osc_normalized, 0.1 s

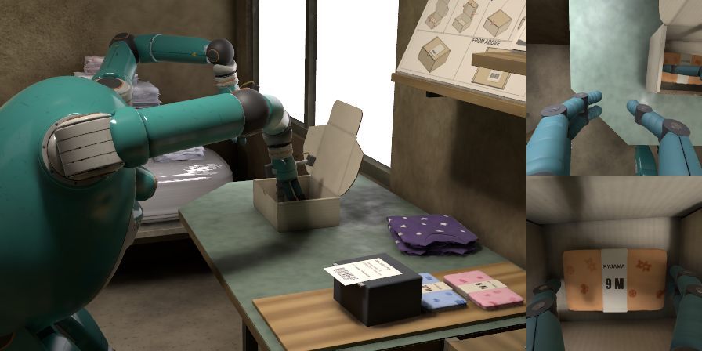R 518 192 17, 18 3 -98, 15 -99 0, 126, tips 0 -83 141, 12 82 142, -12 82 142. L 412 384 165, 21 3 -98, 15 -99 0, 34, tips 0 26 145, 12 -25 147, -12 -25 147. Base. Camera 212 -1409 571, 14 95 -27, 99 -15 0

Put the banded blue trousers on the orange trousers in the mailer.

[0.000, 0.000, 0.000, 0.000, 0.000, -0.014, -1.00, 0.000, 0.000, 0.000, 0.000, 0.000, 0.000, 0.000, 0.000, 0.000, 0.000, 0.000, 0.000, 0.000, 0.000, 0.000, 0.46, 0.000, 0.000, 0.000, 0.000, 0.000, 0.000, 0.000, 0.000, 0.000, 0.000, 0.000, 0.000]
